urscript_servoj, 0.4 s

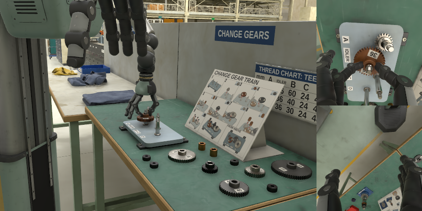R joints -6 122 11 129 -71 27 48, 376 -396 422, 0 0 -100, 0 100 0, 126, tips 0 -75 145, 23 74 147, 0 74 147, -23 74 147. L joints 71 107 -131 126 -35 -25 -48, 139 464 83, -1 0 -100, 78 63 -1, 21, tips 0 20 144, 23 -79 144, 0 -18 145, -23 -79 144. Torso joints 939. Base. Camera 553 -763 450, -27 93 -25, 96 28 2
servoj([-0.1003, 2.1362, 0.1946, 2.2502, -1.2449, 0.4749, 0.8434]) # right
rq_move(0) # right
set_thumb([0.000, -0.075, 0.145]) # right
set_index([0.023, 0.074, 0.147]) # right
set_middle([0.000, 0.074, 0.147]) # right
set_ring([-0.023, 0.074, 0.147]) # right
servoj([1.2383, 1.8674, -2.2840, 2.1971, -0.6074, -0.4389, -0.8311]) # left
rq_move(213) # left
set_thumb([0.000, 0.020, 0.144]) # left
set_index([0.023, -0.079, 0.144]) # left
set_middle([0.000, -0.018, 0.145]) # left
set_ring([-0.023, -0.079, 0.144]) # left
set_torso([0.939])
set_base([0.000, 0.000, 0.0000])

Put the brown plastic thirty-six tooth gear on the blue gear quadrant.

servoj([-0.0981, 2.1363, 0.1945, 2.2508, -1.2461, 0.4759, 0.8433]) # right
servoj([1.1206, 1.8037, -2.2471, 2.1692, -0.5047, -0.4342, -0.8286]) # left
rq_move(243) # left
set_thumb([0.000, -0.008, 0.130]) # left
set_middle([0.000, 0.023, 0.120]) # left
set_base([0.000, 0.000, -0.0001])
